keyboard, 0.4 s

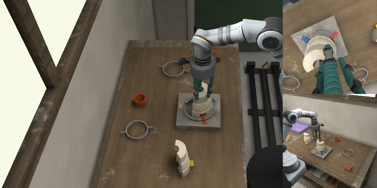R 126 1096 966, -1 100 2, 19 2 -98, 44. Base. Camera 1290, -9 74 67, 99 12 0

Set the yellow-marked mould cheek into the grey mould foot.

> a9 r26 s27 q10 z12
